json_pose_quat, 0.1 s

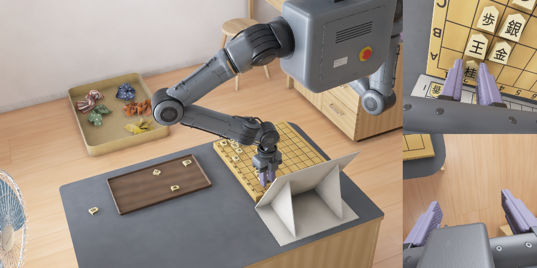R 376 -168 194, 25 21 -95, 97 -3 25, 94. L 27 220 52, 0 0 -100, 5 -100 0, 24. Base. Camera -1150 994 1305, 74 -33 -59, -45 -89 -7
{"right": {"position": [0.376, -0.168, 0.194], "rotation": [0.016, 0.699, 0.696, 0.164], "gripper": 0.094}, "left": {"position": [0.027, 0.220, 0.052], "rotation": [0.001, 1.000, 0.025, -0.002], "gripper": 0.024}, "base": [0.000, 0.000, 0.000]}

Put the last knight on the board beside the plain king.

{"left": {"position": [0.027, 0.220, 0.044], "gripper": 0.018}}
